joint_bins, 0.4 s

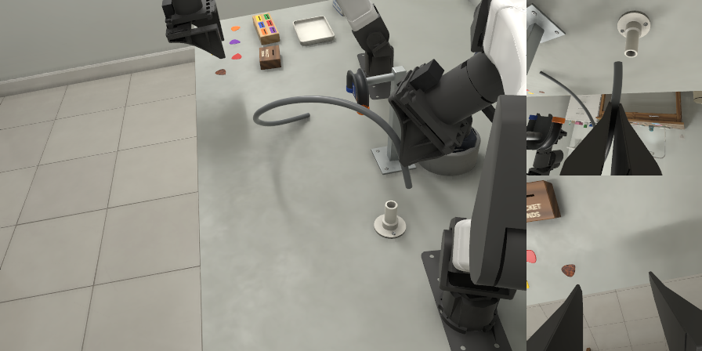R joints 1 27 72 84 91 -4, 398 -297 120, -4 -2 -100, -9 100 -1, 75. L joints 106 -38 131 74 133 71, 106 142 134, 62 -33 -71, 49 87 2, 8. Camera 252 627 570, 9 -74 -67, -99 1 -13

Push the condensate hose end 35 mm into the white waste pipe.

128 128 128 128 128 128 255 180 113 148 142 158 190 0
